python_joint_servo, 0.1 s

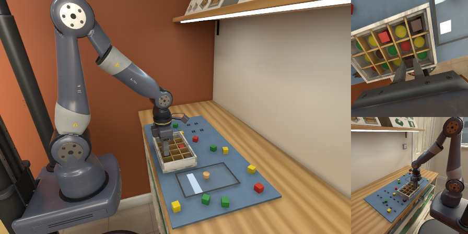R joints -8 20 116 0 45 8, 368 42 63, 0 0 -100, -1 -100 0, 21. Torso joints 498. Base. Camera 250 -600 509, 23 88 -42, 96 -27 -5
arm.servo_j([-0.135, 0.343, 2.017, -0.003, 0.779, 0.148])
arm.gripper.move(0.021)
torso.move(0.498)
base.move(0.000, 0.000, 0.000)

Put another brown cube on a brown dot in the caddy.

arm.servo_j([-0.133, 0.357, 2.021, -0.003, 0.761, 0.146])
arm.gripper.move(0.020)
base.move(0.000, 0.000, -0.001)
